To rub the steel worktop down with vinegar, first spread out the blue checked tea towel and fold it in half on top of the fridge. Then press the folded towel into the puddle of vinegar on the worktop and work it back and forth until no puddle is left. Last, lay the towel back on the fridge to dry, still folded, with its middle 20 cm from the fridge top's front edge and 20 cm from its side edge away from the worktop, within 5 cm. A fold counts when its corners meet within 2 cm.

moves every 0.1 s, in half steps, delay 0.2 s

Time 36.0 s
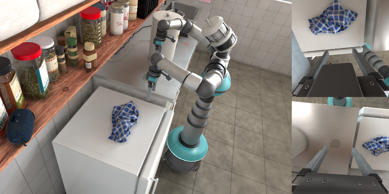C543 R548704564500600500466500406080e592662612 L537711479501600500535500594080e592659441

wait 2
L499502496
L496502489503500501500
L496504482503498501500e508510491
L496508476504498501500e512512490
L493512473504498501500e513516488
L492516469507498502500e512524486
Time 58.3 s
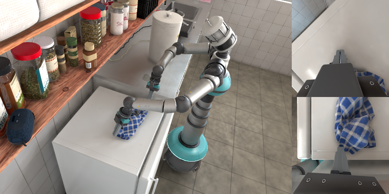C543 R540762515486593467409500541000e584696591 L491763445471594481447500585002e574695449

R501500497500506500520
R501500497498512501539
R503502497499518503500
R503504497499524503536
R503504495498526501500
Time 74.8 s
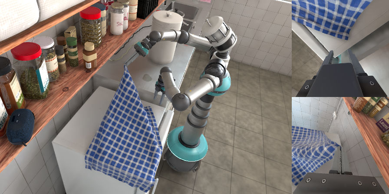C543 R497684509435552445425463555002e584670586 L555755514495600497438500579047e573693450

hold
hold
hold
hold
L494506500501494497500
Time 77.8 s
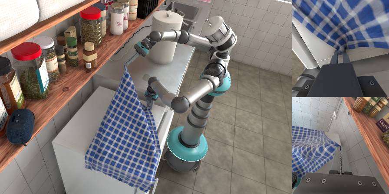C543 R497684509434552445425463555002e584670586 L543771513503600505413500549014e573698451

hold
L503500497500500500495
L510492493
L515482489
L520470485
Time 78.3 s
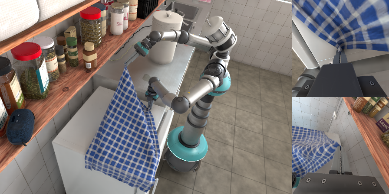C543 R497684509435552445425463555002e584670586 L544771512502600505413500549002e573698451

L524464482
L515476487
L504492494
L500500500
hold
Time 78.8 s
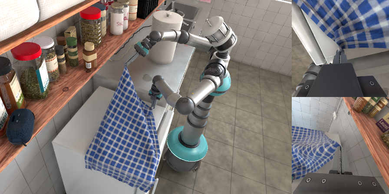C543 R497683509434552445425463555002e584670586 L549764508502600505413499549002e578694446

R500500500
L500500500
hold
hold
hold
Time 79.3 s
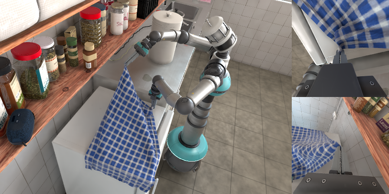C543 R497684509434552445425463555002e584670586 L549764508502600505413500549002e578694446

L499498498
R502498499498500501500 L500494487499502503500
R504494501 L500486473500504506500
R507488502499500498500 L501474449499506511500
R511484501499500496500 L500464429499510515500
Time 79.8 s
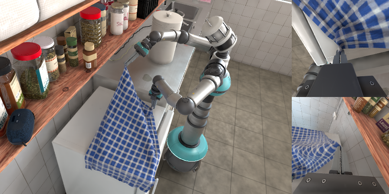C543 R497683509435551445425463555002e584670586 L549763507501600504413499550002e578694445

R514482498497500497500 L500456414497512518500
R515480500497500497500 L499452406496512520500
R515478501497498497500 L498450402497512522500
R517478501497498497500 L498448402497514522500e610466471
R524478503496498495500 L495442407494514521500e601476482
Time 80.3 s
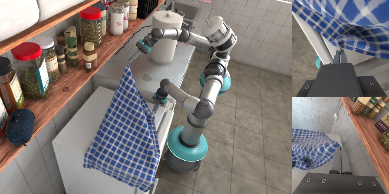C543 R500679509436552443424467555002e585668587 L548752485485599504420486558002e598685433

R530478503498498492500 L493434414490512522500e591486490
R541474504497498490500 L490424423486510521500
R550472505494498489500 L490420430485510519500
R555474508494496487500 L489416432483510518500
R555474508496496487500 L487414433483508520500
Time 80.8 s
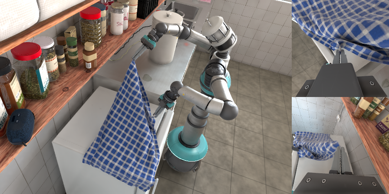C543 R509672509441554440421474555002e586665591 L546734462466594499431475568002e624678428

R556472505496496487500 L487414433483508520500
R558472503494496487500 L487412433481510521500
R556470505494496487500 L486412437481510519500e521506502
R556468505494496487500 L488410437481508521500e513510502
R559464500494494487500 L492410442483508520500
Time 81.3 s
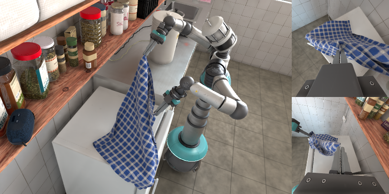C543 R524665511450557436416486553002e588660599 L543711444448585489442475578002e635677429

R562458497493494485500 L496406447483508520500
R565450492493494483500 L499402452481508521500
R566444489493496483500 L502398455481506521500
R565442488491496484500 L505398456481506521500
R565440488491494484500 L504398459481508521500
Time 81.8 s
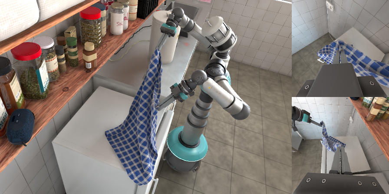C543 R541653510460559430413500550002e592655602 L541685429432571481453478586002e638678429

R565440488491494484500 L504398459481508521500
R565440488491494486500 L504398459481506521500
R563442486491494486500 L507398462481506521500e480492498
R557440488491494486500 L507398468481506521500
R553440487491494486500 L507394477481506521500
